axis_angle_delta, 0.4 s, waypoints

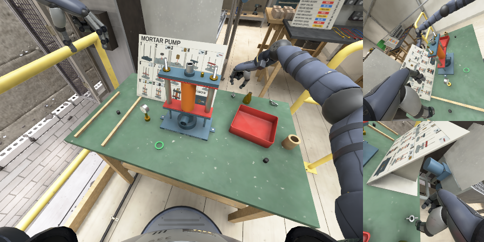R 722 -286 841, 0 0 -100, 68 73 0, 19, tips 15 22 124, 15 69 125, 6 43 74, -10 40 65, -21 39 59. L 562 279 1092, 0 0 -100, -34 94 0, 70, tips 15 -4 125, 24 -89 125, 7 -89 125, -10 -40 66, -21 -39 59. Base. Camera 127 0 1261, 64 0 -77, 0 -100 0

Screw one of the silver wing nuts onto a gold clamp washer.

right position: -0.2 -0.2 -6.6; rotation: -1.00 0.02 0.00 0.5; gripper: 2.2; thumb: 0.0 -0.1 0.0; index: 0.0 0.3 0.0; middle: 0.0 0.0 0.1; ring: 0.0 0.0 0.1; little: 0.0 0.0 0.1
left position: 0.0 0.0 0.0; gripper: 7.0; thumb: 0.0 0.0 0.0; index: 0.0 -0.1 0.0; middle: 0.0 -0.1 0.0; ring: 0.0 0.0 0.0; little: 0.0 -0.1 -0.1
base: 0.0 0.0 0.0
